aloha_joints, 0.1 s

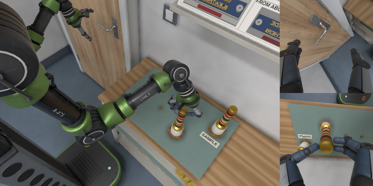R joints 17 5 102 -35 -88 -121, 482 -407 1034, -1 1 -100, -16 99 1, 32, tips 0 -26 127, 12 24 130, -12 24 130. L joints 9 0 121 18 -116 28, 530 258 1117, 64 10 -76, -61 -53 -59, 126, tips 0 75 145, 12 -74 147, -12 -74 147. Torso joints 822. Base. Camera 80 -552 1775, 39 39 -83, 68 -73 -2
[0.152, -0.005, 2.105, 0.312, -2.017, 0.490, 1.00, 0.000, 0.075, 0.145, 0.012, -0.074, 0.147, -0.012, -0.074, 0.147, 0.295, 0.086, 1.787, -0.607, -1.539, -2.115, 0.26, 0.000, -0.026, 0.127, 0.012, 0.024, 0.130, -0.012, 0.024, 0.130, 0.822, 0.000, 0.000, 0.000]

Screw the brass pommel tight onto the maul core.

[0.151, -0.003, 2.102, 0.312, -2.016, 0.490, 1.00, 0.000, 0.075, 0.145, 0.012, -0.074, 0.147, -0.012, -0.074, 0.147, 0.367, 0.008, 1.877, -0.290, -1.254, -2.701, 0.25, 0.000, -0.024, 0.127, 0.012, 0.023, 0.130, -0.012, 0.023, 0.130, 0.822, 0.000, 0.000, 0.000]
